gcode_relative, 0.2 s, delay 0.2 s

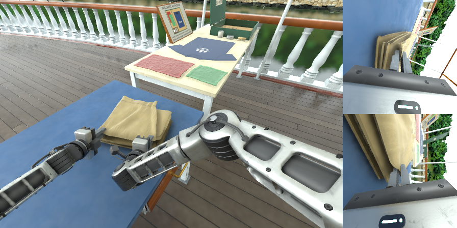R 506 46 866, 89 -27 -37, 36 -11 93, 7. L 568 252 865, 89 -27 -37, 36 -10 93, 7. Base. Head -5 42. Camera 123 -7 1348, 74 -6 -67, -9 -100 0

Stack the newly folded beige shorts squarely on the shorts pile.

T1 G91 G1 X-5.8 Y0.9 Z-0.6 A0.0 B0.0 C0.0 S5.8
T2 G91 G1 X-6.1 Y1.4 Z-0.8 A0.5 B0.0 C0.0 S4.0
